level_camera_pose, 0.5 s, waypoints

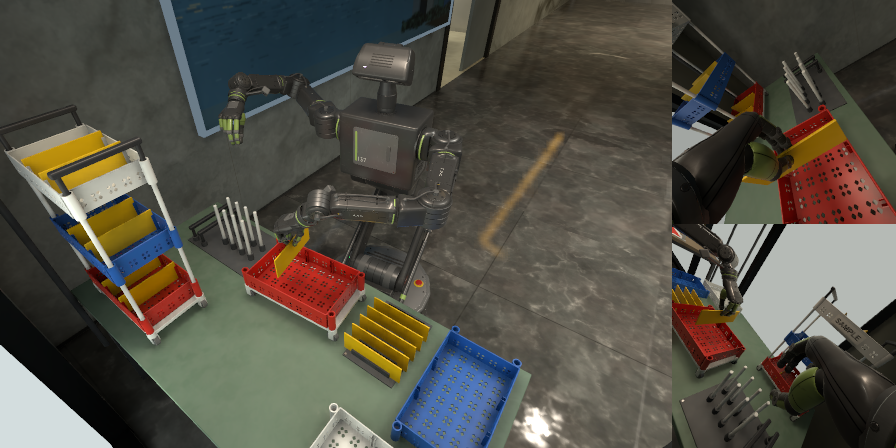R -362 602 1184, -3 92 -39, -7 -39 -92, 34, tips 15 22 124, 23 71 125, 6 72 125, -10 40 66, -21 39 60. L -153 765 827, -4 100 3, 90 5 -44, 0, tips 15 -39 124, 24 -53 126, 6 -54 125, -10 -42 56, -22 -42 51. Base. Camera 1002, -2 64 76, 100 2 0
R410651546497592461493461408034t500500500i500500500m500500500r500500500l500500500 L462691457496600503590505456000t500500500i500500500m500500500r500500500l500500500 B500500500

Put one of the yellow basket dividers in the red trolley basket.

R410650546497592461493461408034r500500499l501500500 L456700459495600503586505449000t502487495i499507497m500506497r500501501
